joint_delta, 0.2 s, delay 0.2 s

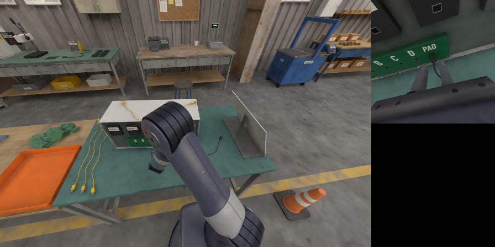R joints -50 48 108 68 -41 152, 472 287 103, 81 3 -58, 4 -100 1, 27. Torso joints 591. Base. Head 0 45. Camera 22 155 760, 71 0 -70, 0 -100 0

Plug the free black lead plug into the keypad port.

R499501499502499498500 B489518500 E501500
